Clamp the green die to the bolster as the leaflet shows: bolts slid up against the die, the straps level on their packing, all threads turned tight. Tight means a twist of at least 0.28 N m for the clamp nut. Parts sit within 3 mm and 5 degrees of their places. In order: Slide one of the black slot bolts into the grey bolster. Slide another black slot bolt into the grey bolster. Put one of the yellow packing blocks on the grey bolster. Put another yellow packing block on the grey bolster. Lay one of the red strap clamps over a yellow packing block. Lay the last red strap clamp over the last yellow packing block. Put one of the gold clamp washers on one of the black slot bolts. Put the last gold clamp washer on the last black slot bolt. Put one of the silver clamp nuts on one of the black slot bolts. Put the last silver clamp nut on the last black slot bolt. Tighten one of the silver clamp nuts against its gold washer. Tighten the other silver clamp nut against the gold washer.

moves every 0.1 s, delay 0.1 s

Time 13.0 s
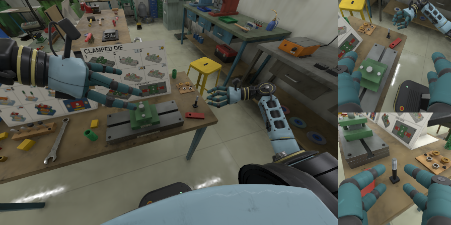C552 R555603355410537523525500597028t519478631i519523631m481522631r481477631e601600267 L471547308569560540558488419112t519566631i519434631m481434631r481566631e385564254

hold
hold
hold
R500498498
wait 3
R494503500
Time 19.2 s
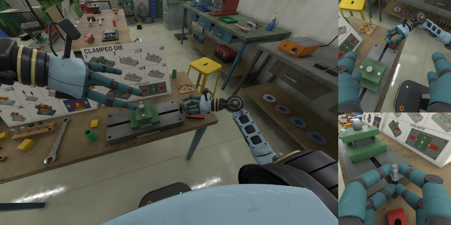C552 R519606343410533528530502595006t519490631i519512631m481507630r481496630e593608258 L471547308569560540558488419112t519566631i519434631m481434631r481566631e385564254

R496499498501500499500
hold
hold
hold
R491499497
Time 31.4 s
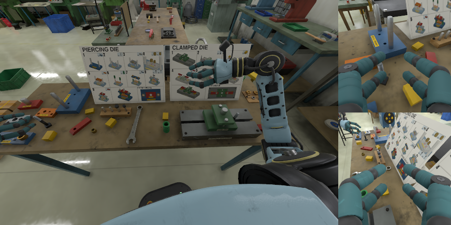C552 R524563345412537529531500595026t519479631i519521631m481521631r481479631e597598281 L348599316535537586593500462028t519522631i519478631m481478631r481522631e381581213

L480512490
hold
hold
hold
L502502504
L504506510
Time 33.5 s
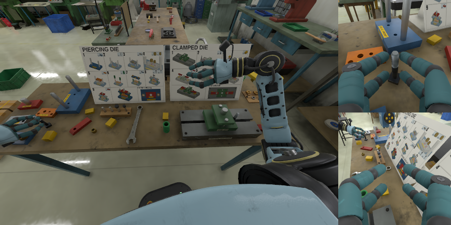C552 R524563345412537529531500595026t519479631i519521631m481521631r481479631e597598281 L345611324531537587594500466013t519514631i519484631m481484631r481516631e383585223

Lt500494500i500505500m500505500r500495500
Lt500499500i500501500m500505500r500495500
Lt500500499i500500499m500505500r500495500
Lm500505500r500495500
Lm500505500r500495500
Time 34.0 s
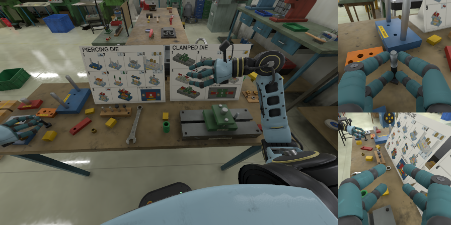C552 R524563345412537529531500595026t519479631i519521631m481521631r481479631e597598281 L345611324531537587594500466010t519511632i519486632m481491631r481509631e383585223

Lt500494498i500508497m500505497r500495497
Lt500490496i500514495m500510494r500490494
Lt500488495i500518493m500514492r500486492
hold
hold
L503489499
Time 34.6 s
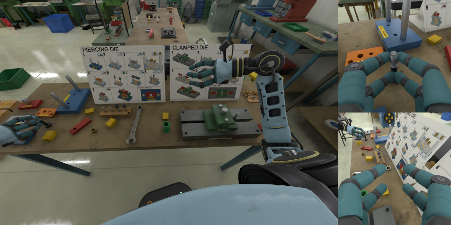C552 R524563344412537529531500595026t519479631i519521631m481521631r481479631e597598281 L345611324531537587594500466006t519510631i519487631m481494630r481506630e383585223

L508480499500501500500
L525474499500504500500
L544476499500507500500
L561482499500510500500
L570488499500511500500
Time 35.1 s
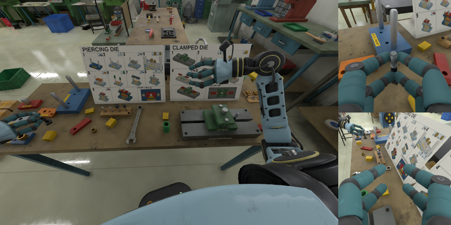C552 R524563344412537528531500595026t519479631i519521631m481521631r481479631e597598281 L354603324535538586593500462006t519510631i519487631m481494630r481506630e383584218

L574491499500512500500
L575492499500512499500
L575493499501512499500
L575493498501512499500
L575493498501513499500
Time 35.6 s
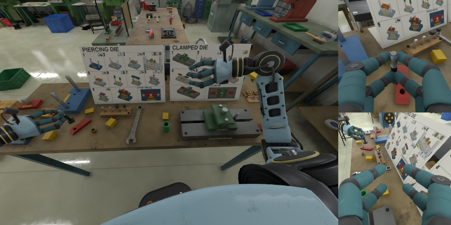C552 R524563345412537528531500595026t519479631i519521631m481521631r481479631e597598281 L385600324548538579586500448006t519510631i519487631m481494630r481506630e383584209

L575493499500513499500
L574493499500512500500
L574493499500512500500
L574492499501512500500
L574493499501512499500
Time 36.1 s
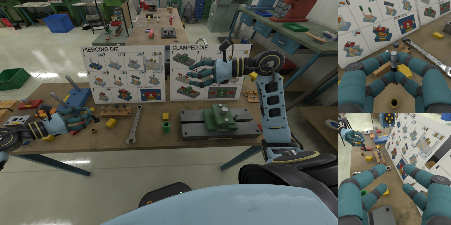C552 R524563345412537529531500595026t519479631i519521631m481521631r481479631e596598281 L416598324560538570576500435006t519510631i519487631m481494630r481506630e384585208

L574493499500512499500
L574493499500512499500
L574492499500512500500
L574492500501512500500e515521537
L575492500501512500500
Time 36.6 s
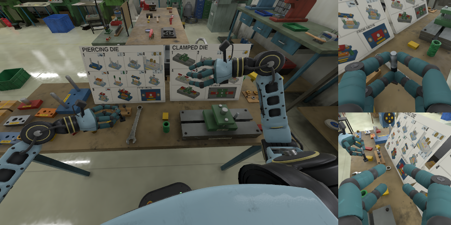C552 R524563345412537529531500595026t519479631i519521631m481521631r481479631e596598281 L448595323572538559563500423006t519510631i519487631m481494630r481506630e385589218

L575492500501512500500
L575492499500512500500
L574493499500512500500
L574493499500511500500
L573494500501511500500
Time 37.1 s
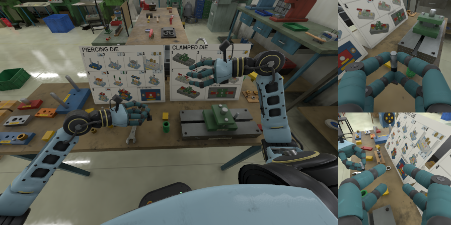C552 R524563344412537529531500595026t519479631i519521631m481521631r481479631e596598281 L479592323581538546549500413006t519509631i519487631m481494630r481506630e394597235

L569498500501510500500
L561505499501509500500
L545518499500507500500e530511517
L529529498
L516535499
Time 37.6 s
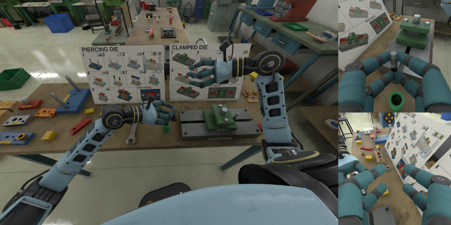C552 R524563344412537529531500595026t519479631i519521631m481521631r481479631e596598281 L505595323586538535538500407006t519509631i519487631m481494630r481506630e408601250

L509531499
L504521499
L501510499
hold
hold
